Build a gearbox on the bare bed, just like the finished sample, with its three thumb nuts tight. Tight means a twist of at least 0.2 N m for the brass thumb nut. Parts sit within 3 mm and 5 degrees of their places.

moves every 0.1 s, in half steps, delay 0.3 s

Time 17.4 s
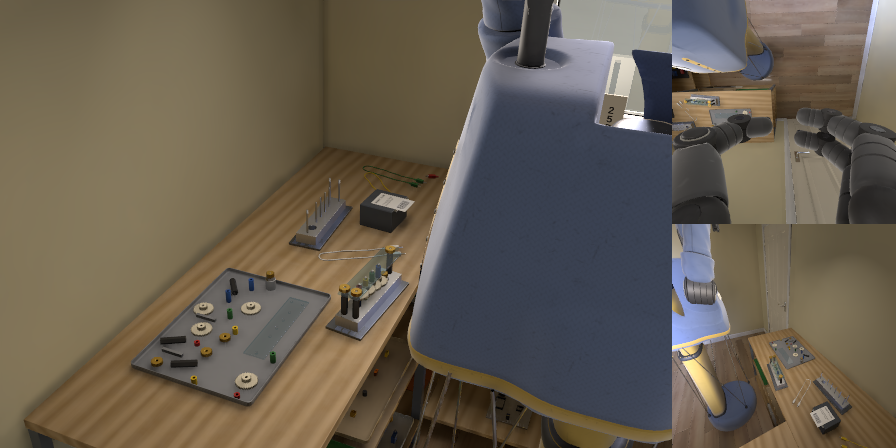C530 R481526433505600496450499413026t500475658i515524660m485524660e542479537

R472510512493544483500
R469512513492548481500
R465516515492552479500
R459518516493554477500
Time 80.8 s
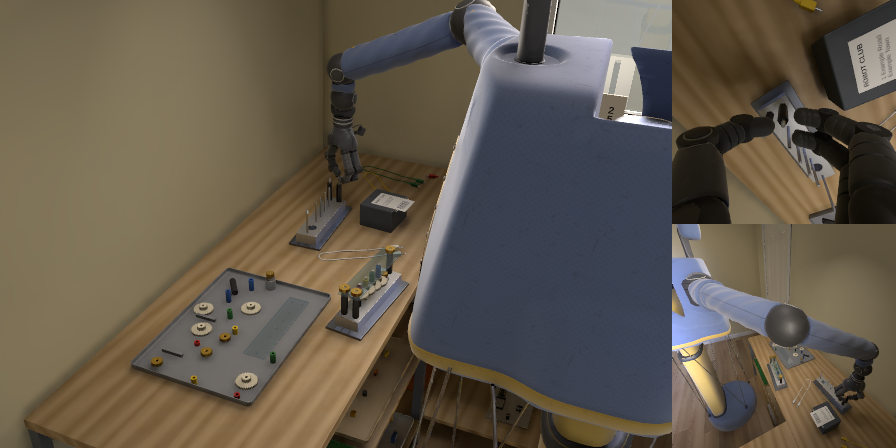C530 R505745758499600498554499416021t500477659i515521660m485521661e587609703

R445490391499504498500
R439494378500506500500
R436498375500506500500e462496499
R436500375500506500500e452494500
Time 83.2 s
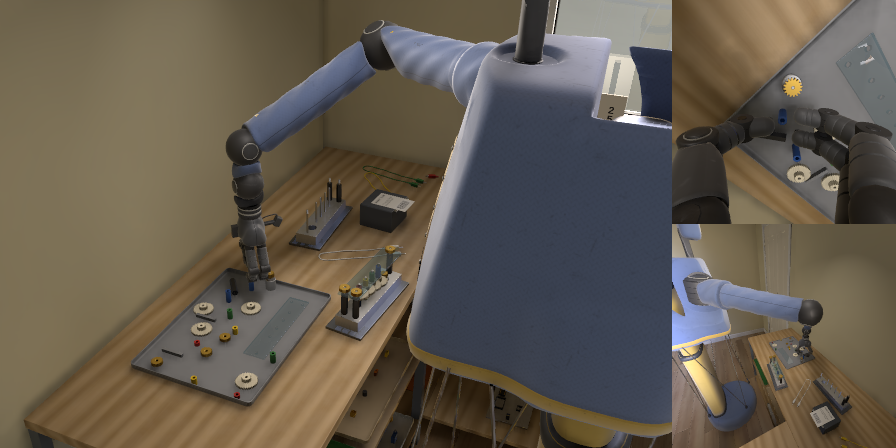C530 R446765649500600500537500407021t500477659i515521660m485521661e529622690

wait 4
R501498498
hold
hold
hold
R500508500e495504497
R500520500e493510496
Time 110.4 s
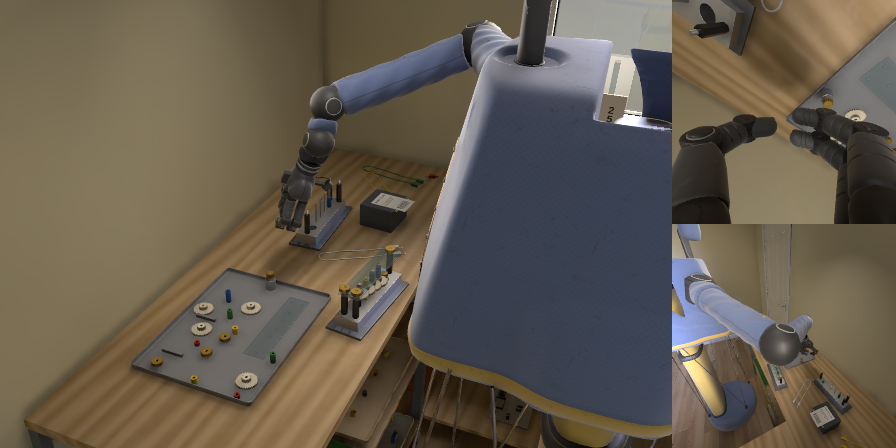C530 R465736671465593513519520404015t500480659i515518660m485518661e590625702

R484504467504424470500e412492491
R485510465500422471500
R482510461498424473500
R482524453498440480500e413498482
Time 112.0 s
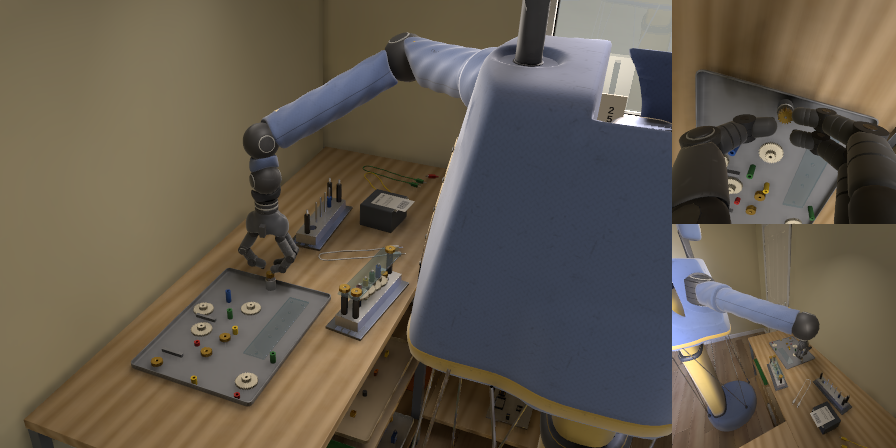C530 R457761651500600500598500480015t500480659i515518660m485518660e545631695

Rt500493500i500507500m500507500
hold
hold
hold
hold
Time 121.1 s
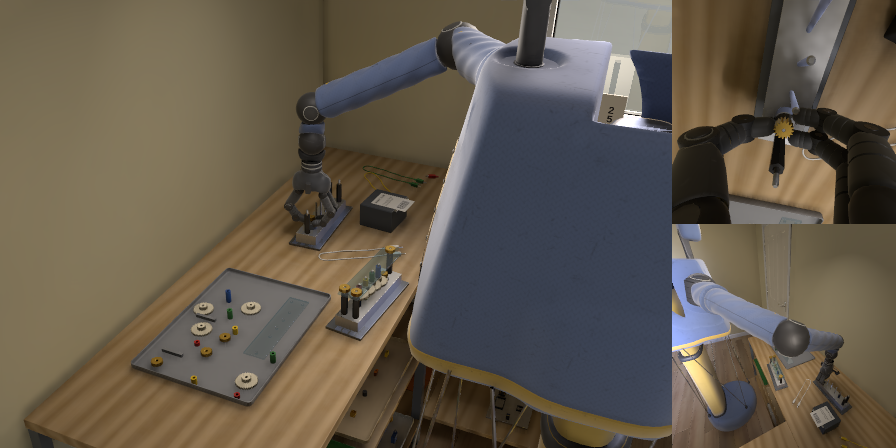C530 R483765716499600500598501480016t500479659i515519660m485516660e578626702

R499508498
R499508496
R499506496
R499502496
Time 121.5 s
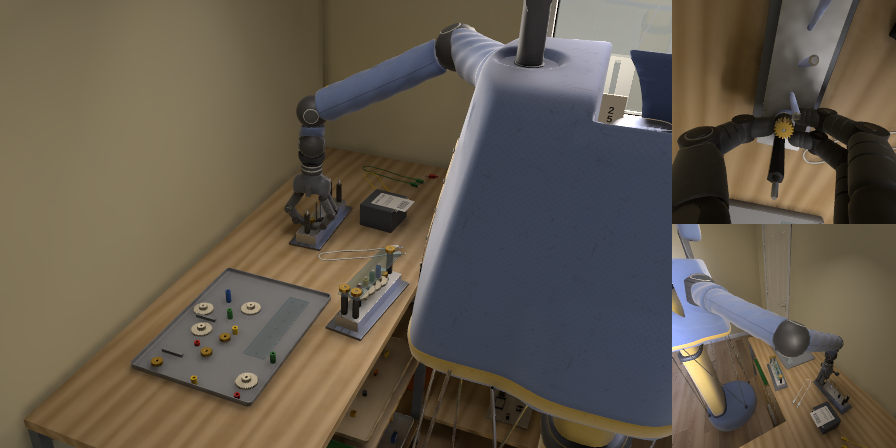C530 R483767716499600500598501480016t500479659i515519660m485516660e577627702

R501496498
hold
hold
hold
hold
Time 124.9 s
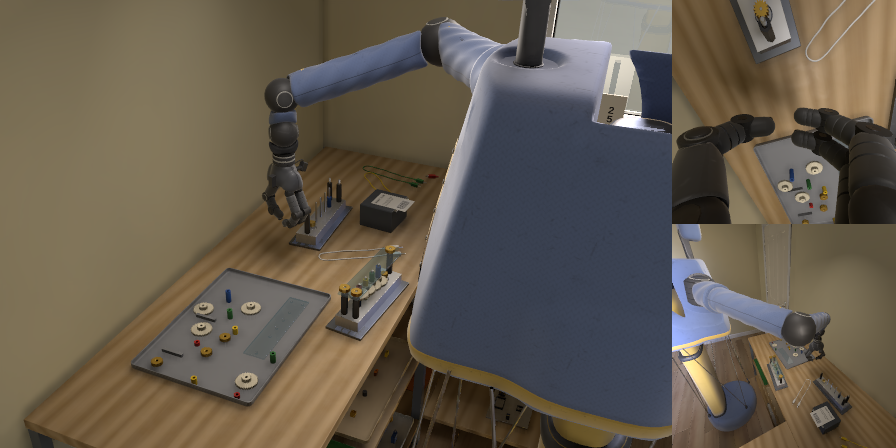C530 R463744678499600500560501420020t500478659i515521660m485520660e561624700

R455504405498578501500
R453504405498578501500
R453506403498580501500
R452506402498582501500e425530466
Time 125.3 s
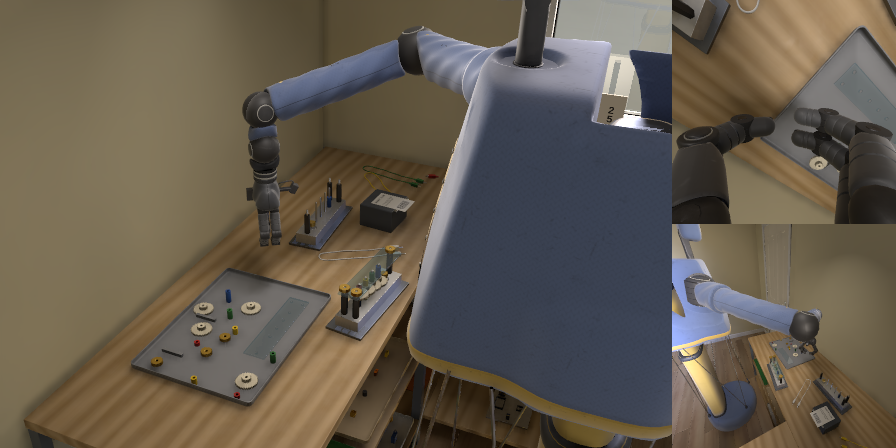C530 R453746658500600501508501400020t500478659i515521660m485520660e546630696

R451506400500582500500e422526463
R451504398500582500500e419526457
R449506392500582500500
R446506389498580501500e413528445
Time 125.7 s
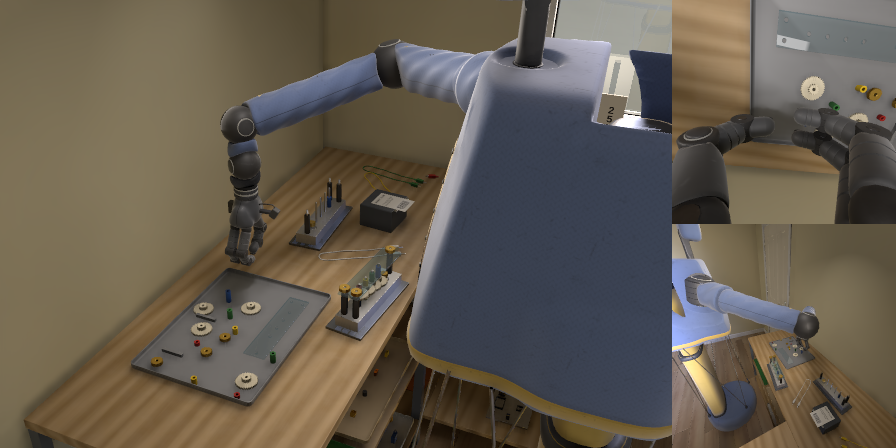C530 R442748639500600500451500413020t500478659i515521660m485520660e530636689

R444510383498578501500e401494440
R442514382500574500500e393470434
R442526382500562500500e387460423
R449542390500546500500e399472421
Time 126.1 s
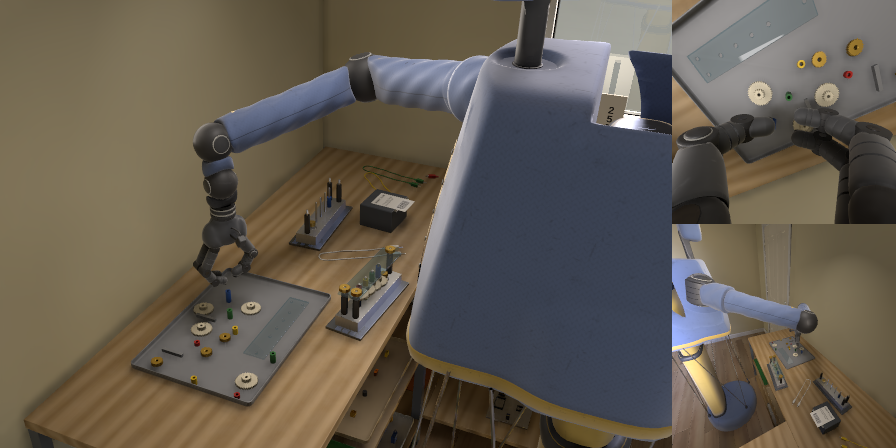C530 R431750616500600500411500455020t500478659i515521660m485520660e511639677

R462556422498524501500e434504438
R480568454499508502500e467536460
R492562481
R501546496
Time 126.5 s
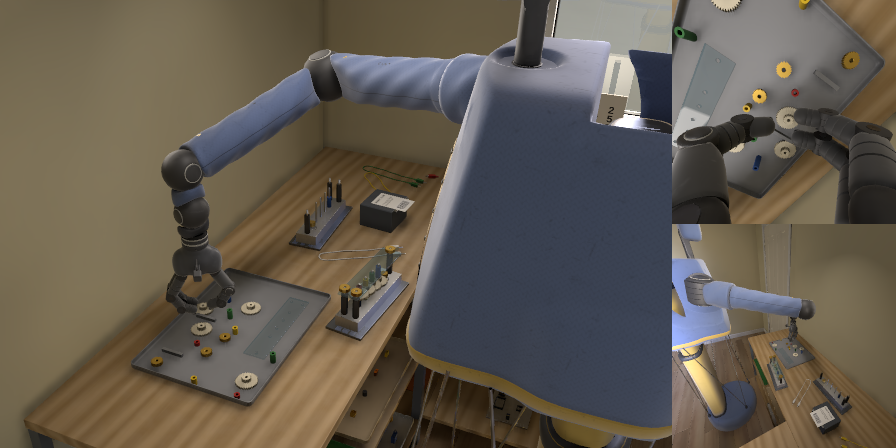C530 R420756595501600501400501492020t500478659i515521660m485520660e493633664

R502524499
R501508498
R501500496500500500500
hold
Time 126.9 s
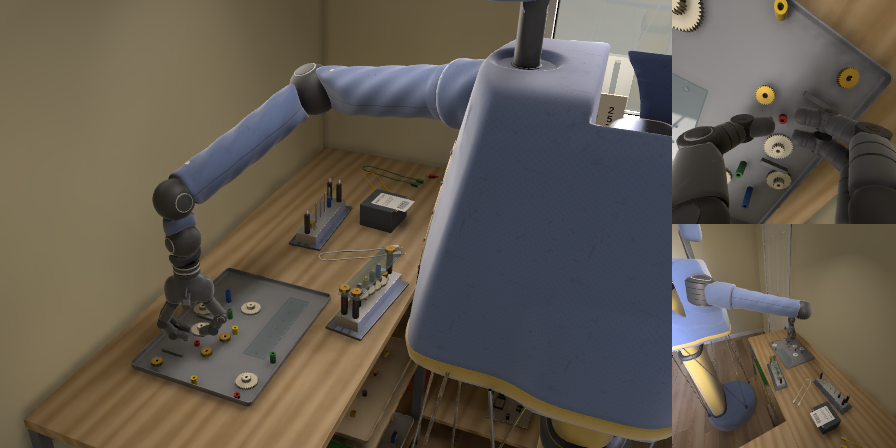C530 R418769589501600500400501495020t500478659i515521660m485520660e488640658

R502498499
hold
hold
hold
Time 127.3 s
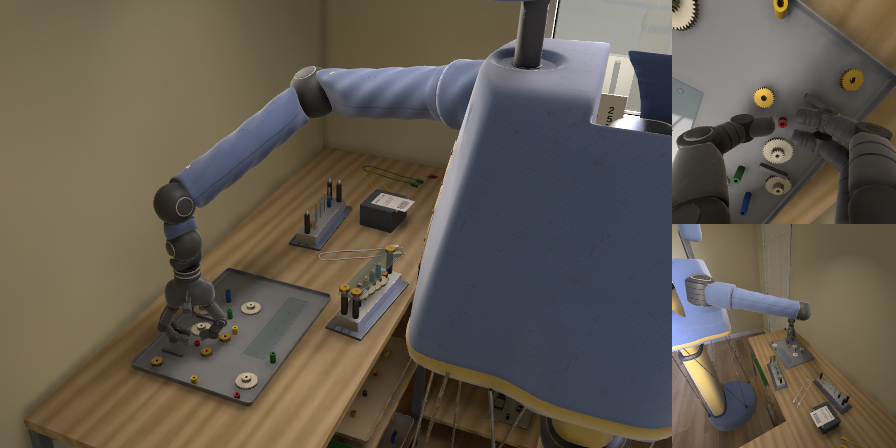C530 R417770589501600500400501495020t500478659i515521660m485520660e488641658

R502508499
R504520501
R504524501
R502520499
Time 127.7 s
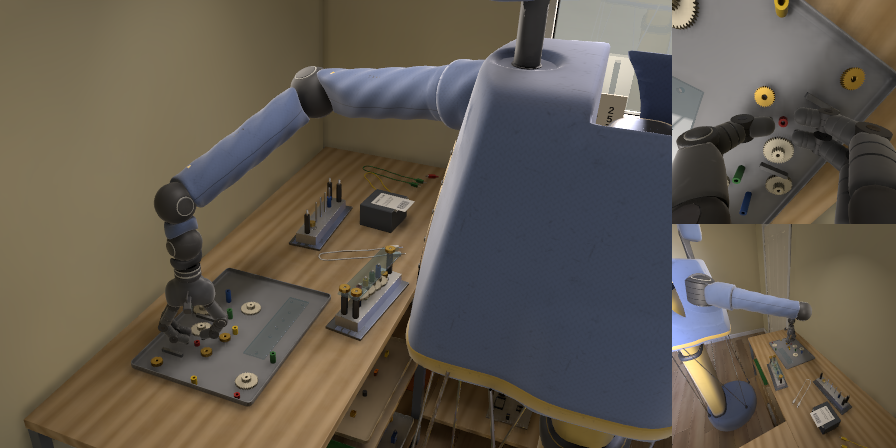C530 R417770589500600500400500495020t500478659i515521660m485520660e488641658

R502516499
R502512499
R501508498
hold
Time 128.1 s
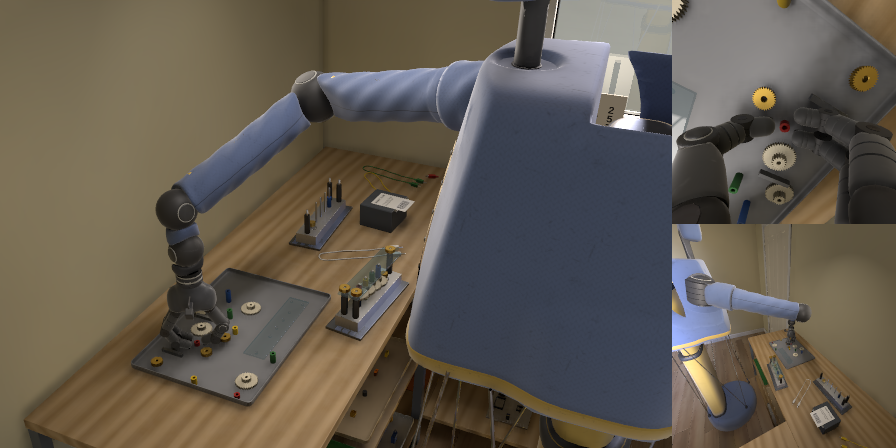C530 R418775590501600500400501495020t500478659i515521660m485520660e489644657

hold
hold
hold
Rt500504500i500496500m500496500
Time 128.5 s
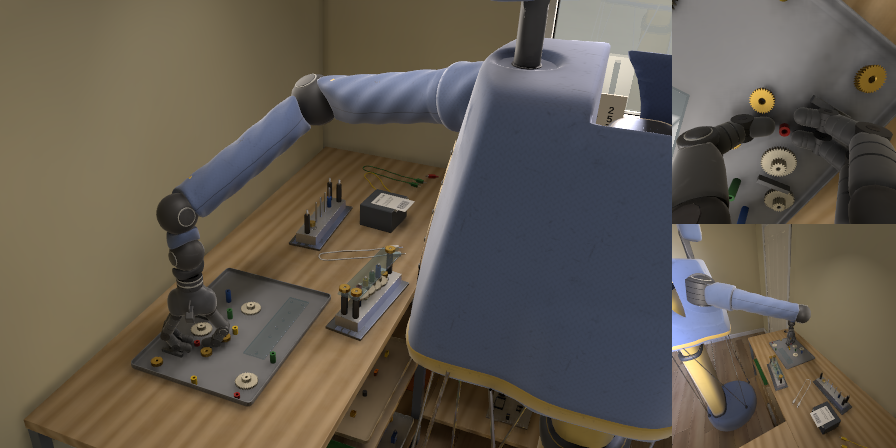C530 R418777590500600500400500495020t500478659i515521660m485520660e489645657

Rt500505500i500495500m500495500
Ri500495500m500495500
Rt500504500i500495500m500495500
Rt500503500i500495500m500495500
Rt500503500i500495500m500495500
Rt500498500i500495500m500501500
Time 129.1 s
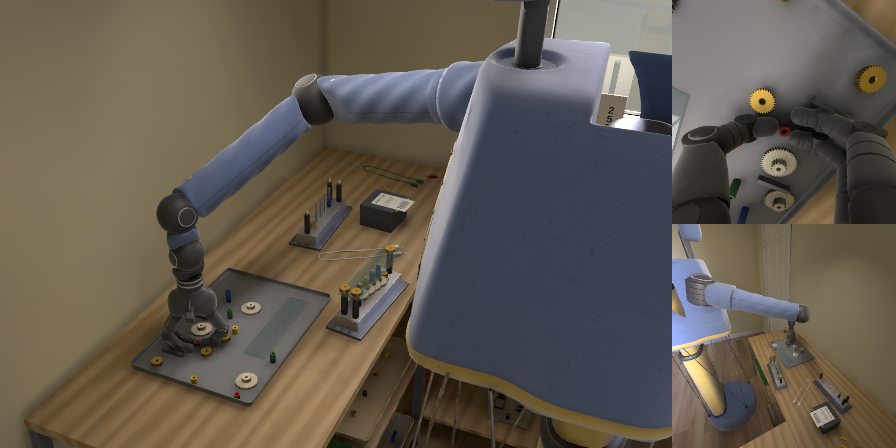C530 R418777590500600500400500495011t500483659i515516660m485516660e489645657

Ri500495500
Rt500501499i500500499m500499499
Rt500504499i500500499m500497499
hold
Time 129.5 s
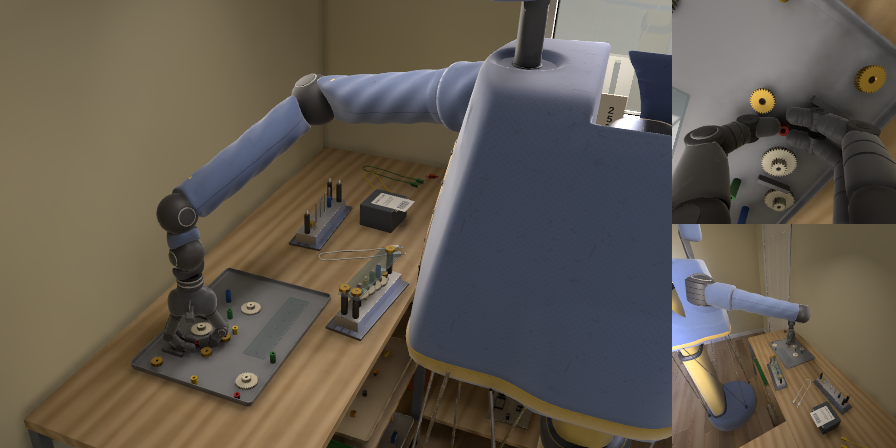C530 R418777590500600500400500495006t500484659i515511660m485513661e489645657

Rt500502499m500497499
hold
hold
Rm500496499
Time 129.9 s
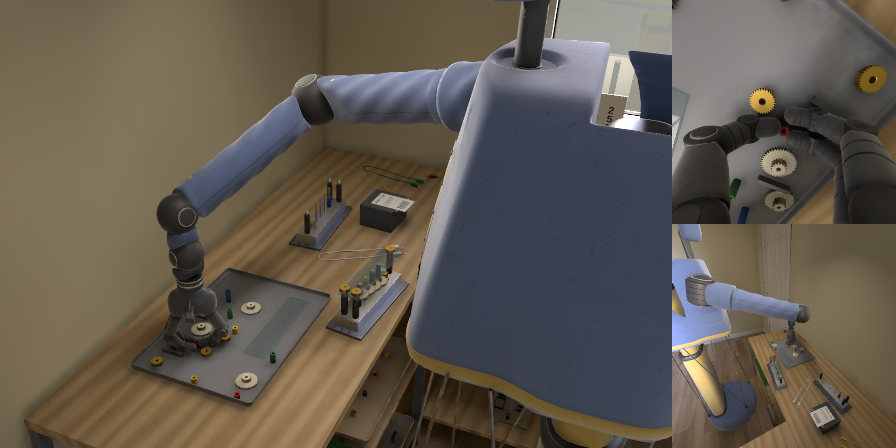C530 R418777590500600500400500495004t500485658i515510659m485514660e489645657

hold
hold
R502490499
R502478499
R501460498e497476505
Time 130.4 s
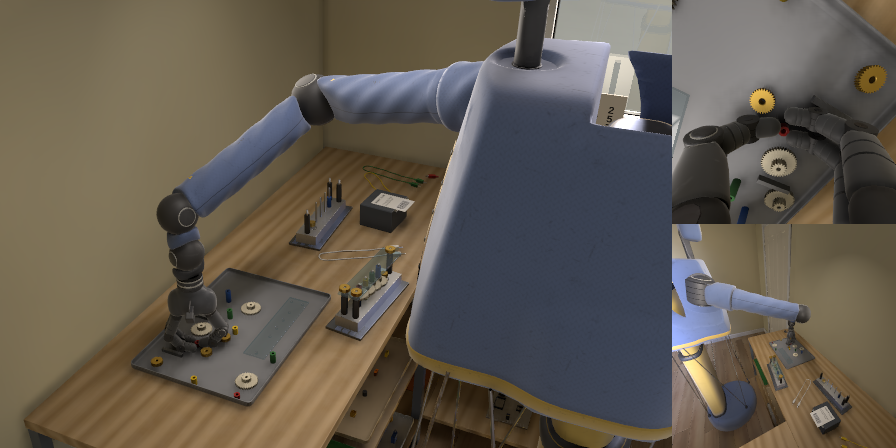C530 R418777590500600500400500495004t500484658i515509659m485513660e489645657

R501444498m500497499e498466509
R501426504e505458517
R509418516500498500500t500501500e514456527
R524422545500492500500e535450546
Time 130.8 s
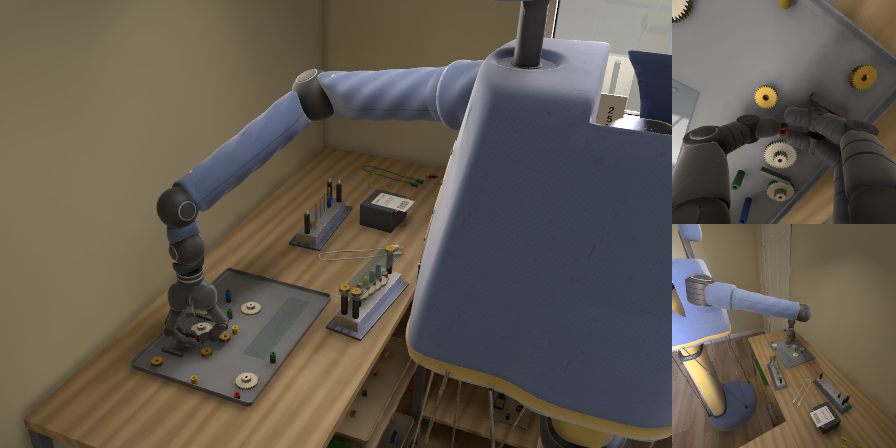C530 R418770590500600500400500495004t500484658i515509659m485513660e489640659

R542436577499484498500
R554452605499466498500
R562468619501450498500t500502499e589460576
R564480623502438499500t500503499e592458571
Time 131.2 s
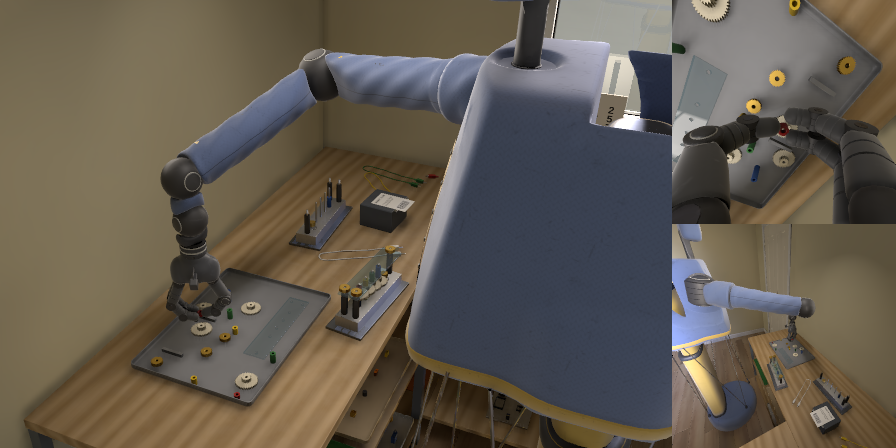C530 R423755599500600500401500489005t500484659i515509659m485513660e496630668

R564484623502430499500i500499500e594466564
R563486621499426498500m500496498e594470558
R562488619501424498500e590466550
R559488616502424499500e586470543
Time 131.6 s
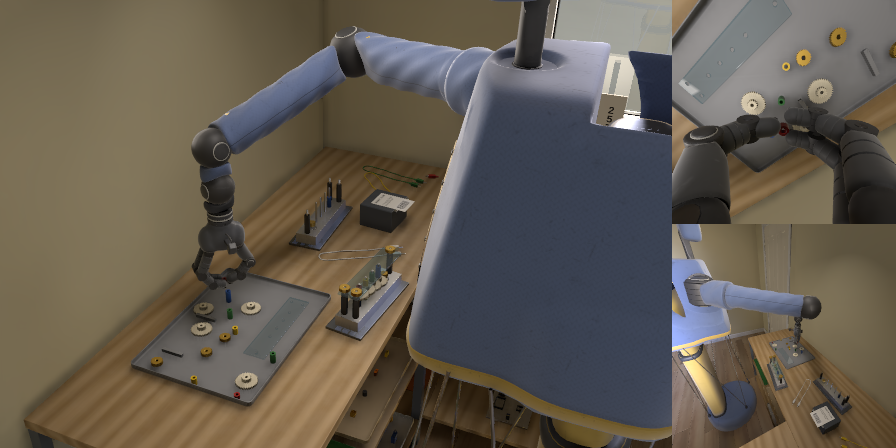C530 R436750625500600500414500449004t500484659i515509659m485513661e516621683

R558488612502422499500e584472538
R560488610500424500500e583472534
R555488607500424500500
R557488606502426499500
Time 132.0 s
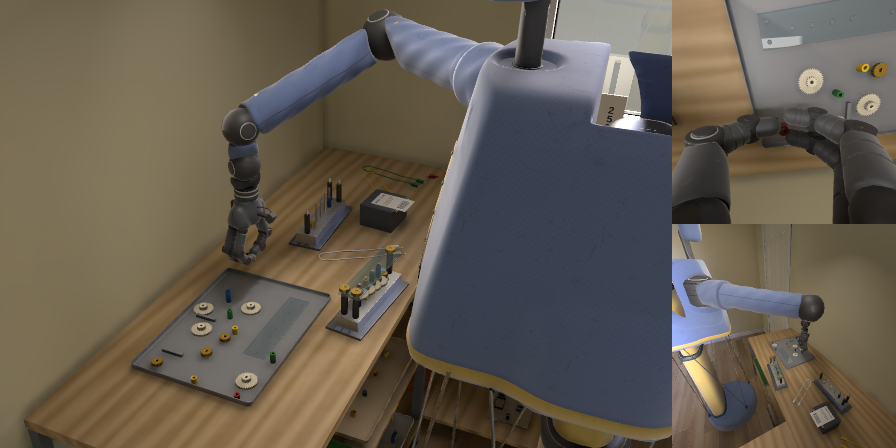C530 R449748650500600500454500411004t500484659i515509659m485513661e535614693

R555488607502426499500
R557488606502426499500e570484517
R557488608502428499500e567480516
R558486612502430499500e564484512
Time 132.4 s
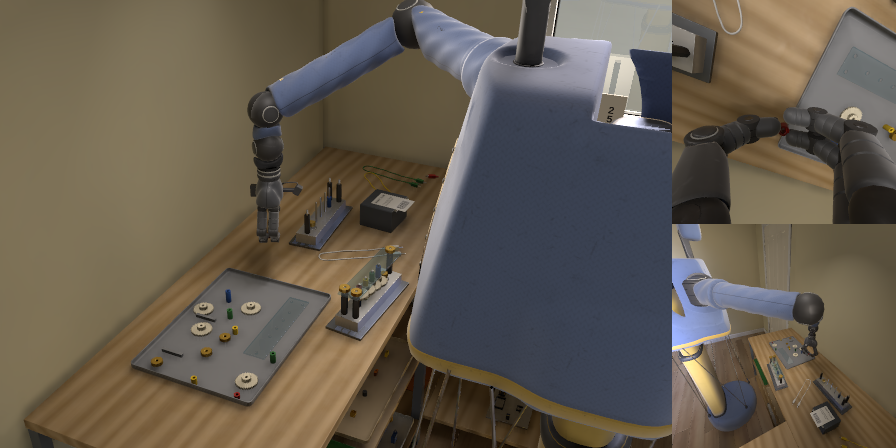C530 R460746673500600499507499400004t500484659i515509659m485513661e553610699

R560486618502430499500e564490510
R562488619502432499500e565494510
R562490619502438499500e563512508
R559494616502448499500e550512506
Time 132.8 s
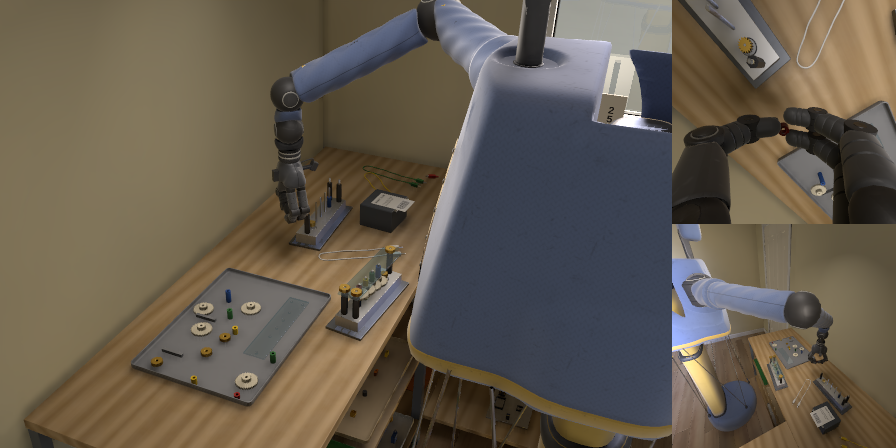C530 R473744697500600499556499417004t500484659i515509659m485513661e568606702

R551504595502466499500
R536514566502484499500
R520524534
R507528510
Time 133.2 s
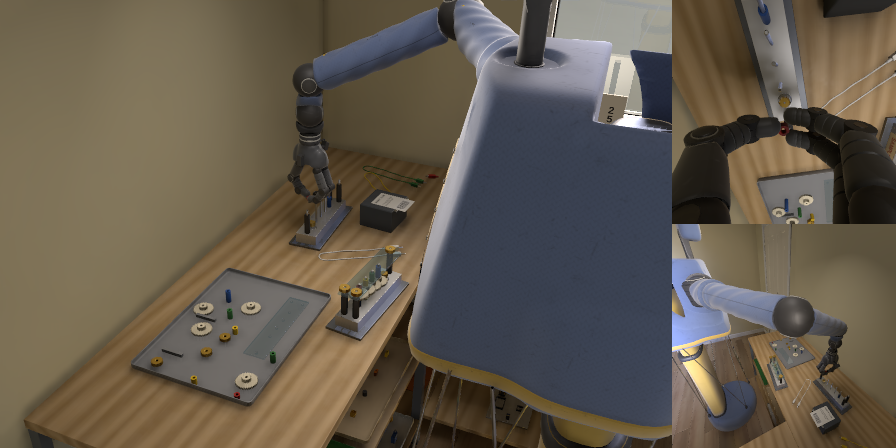C530 R484744719500600499581499442004t500484659i515509659m485513661e578607703

R500518500
hold
hold
hold
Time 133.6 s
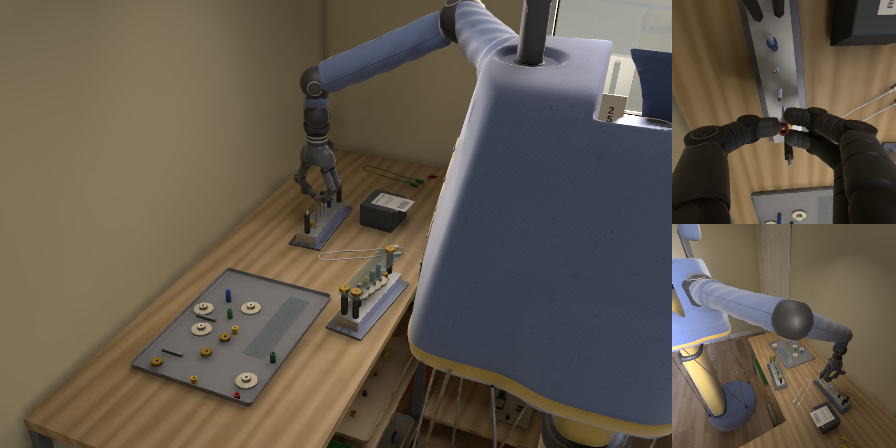C530 R487749726501600499583499445004t500484659i515509659m485513661e579609703

hold
hold
hold
R501500496498500494500
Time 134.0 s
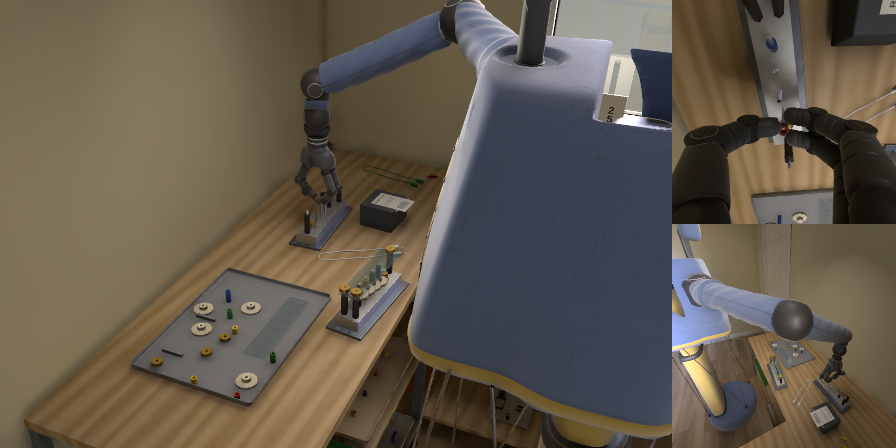C530 R487750726501600500583499445004t500484659i515509659m485513661e579609703

R501504496497500490500
R498506494500500492500
R499508496
R501516498
R503524497
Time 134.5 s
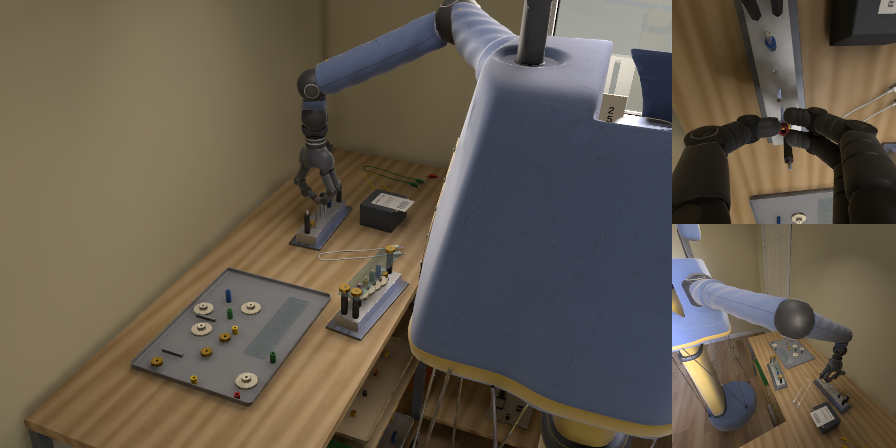C530 R487750726504600499583496445004t500484659i515509659m485513661e575609703

R503536497t500501499
R501544498t500501500i500501500
R501548496
R501544496t500502499
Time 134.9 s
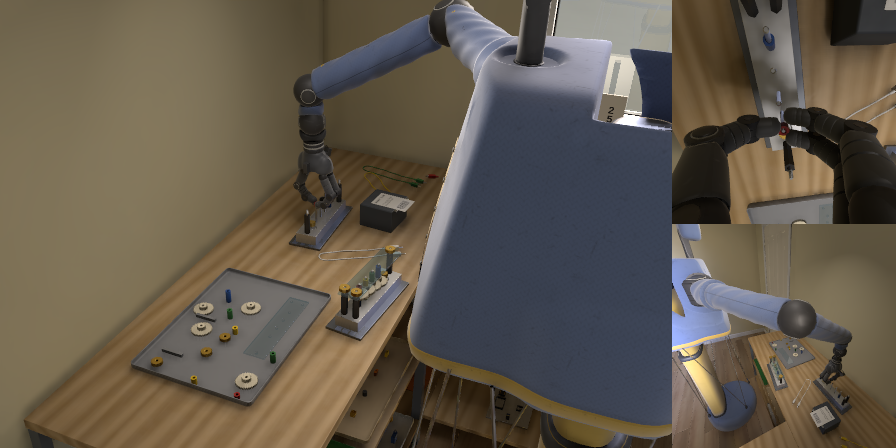C530 R487754726506600499583495445004t500484659i515509659m485513661e573611703

R501532498e478516496
R501520498i500499500
R501508496
hold
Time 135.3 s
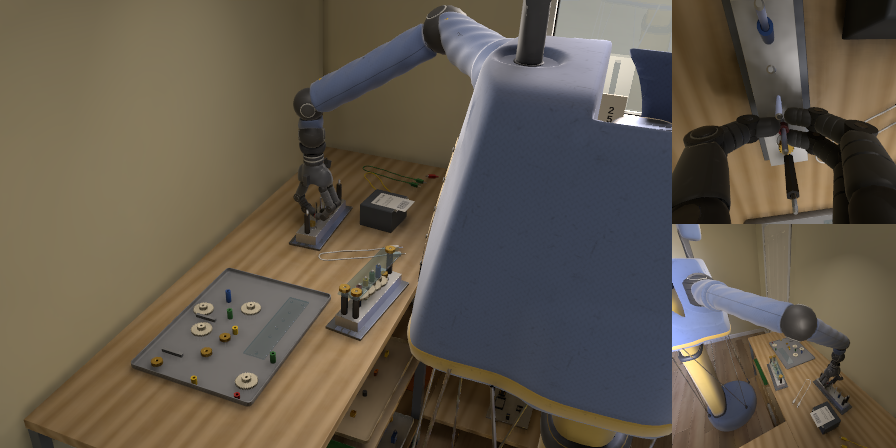C530 R487766726506600499583494445004t500484659i515509659m485513660e568616702

hold
R501498498t500501500m500498499
Rt500501500m500500501
Rt500498500i500502500m500502500
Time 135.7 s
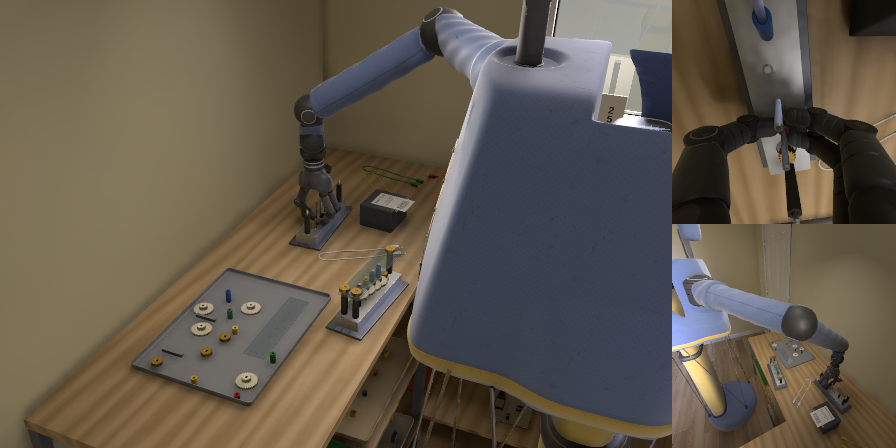C530 R487768726506600499583495445004t500484659i515509659m485513660e568616702

Rt500497500i500504500m500503500
Rt500495500i500505500m500504500
Rt500493500i500510500m500507499
Rt500492502i500508501m500507500
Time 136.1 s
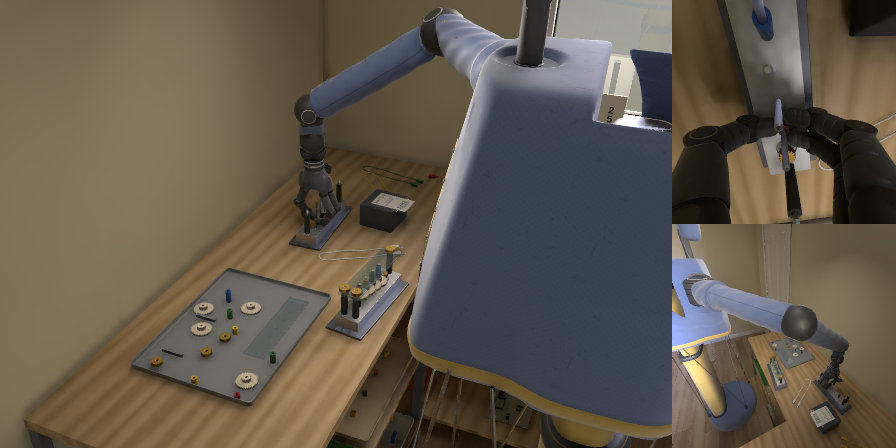C530 R487768726506600499583495445006t500483658i515509659m485514661e568616702

Ri500506501m500505500
Rt500495501i500503501m500501500
hold
hold
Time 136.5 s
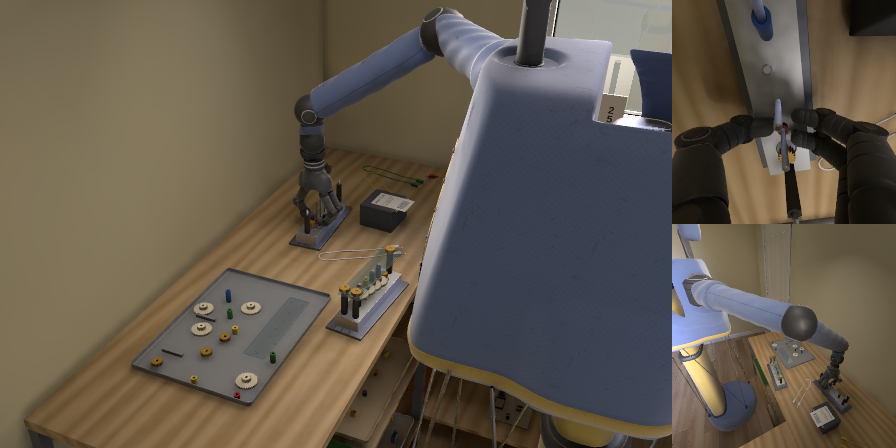C530 R487768726506600499583495445021t500477658i515519660m485521660e568616702

Rt500499501
hold
Rt500500502
R501486498
R501466498
R501436498t500502500
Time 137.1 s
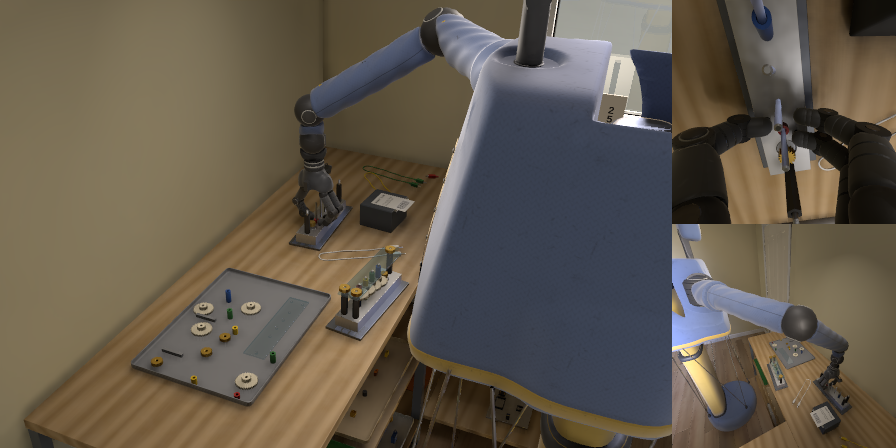C530 R487768726506600499583495445023t500475658i515520660m485521660e568616702

R501406498t500503499
R501402496t500503499
R501418496e513472502
R497444482e498480499
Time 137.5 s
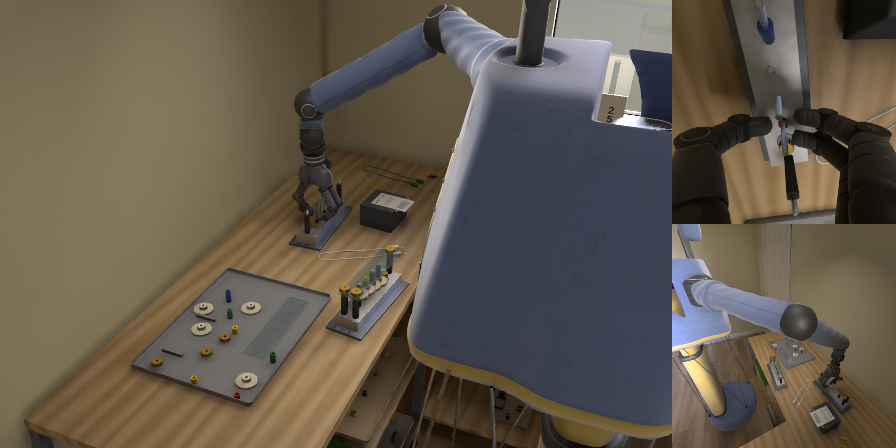C530 R487759726505600499583495445023t500475660i515520660m485521660e573612703

R483464457e487486500
R471480423
R460492393
R454500374500500500500
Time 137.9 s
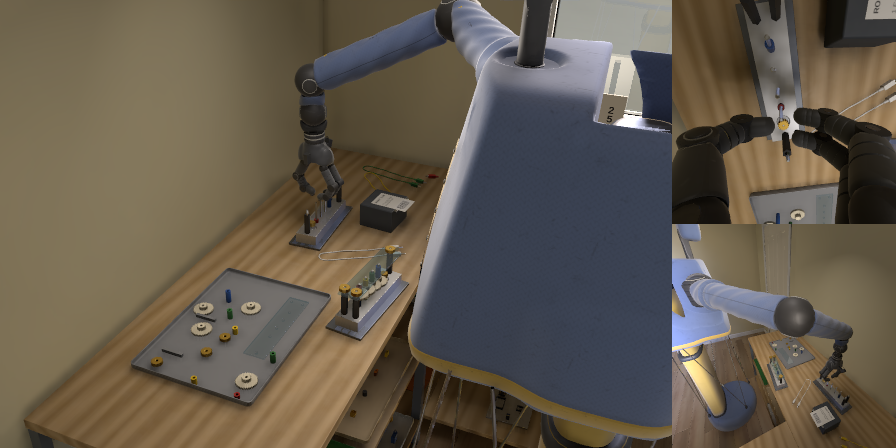C530 R487744724505600499583495445020t500478659i515520660m485521660e576606703

R452506366499498502500e450504494
R451508364e441502492
R449508365499500502500e435506490
R449508365499500502500
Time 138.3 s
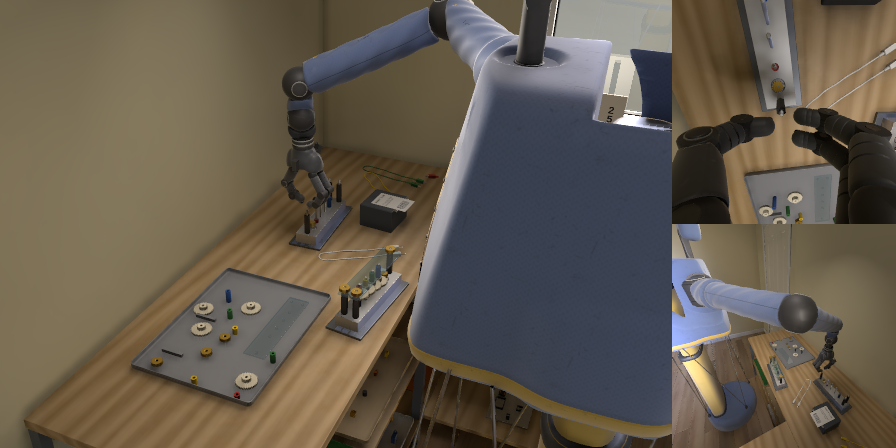C530 R479743705505600500583495445020t500478659i515520660m485521660e571607702

R451508364
R451508364499500502500e421516480
R449508365e411512474
R452510366499500502500e410518470
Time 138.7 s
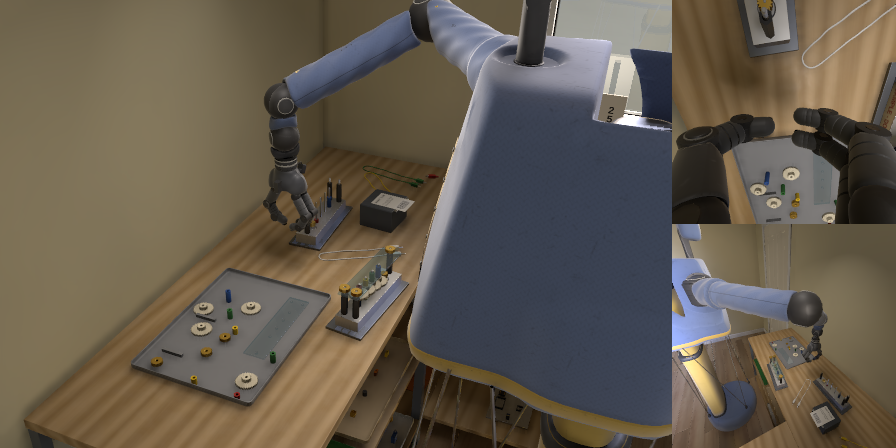C530 R468746677504600500584497445020t500478659i515520660m485521660e557607700

R451508364499498502500e411518466
R451510364e402520458
R449510365501500502500e400524452
R451520369501500502500e401532446
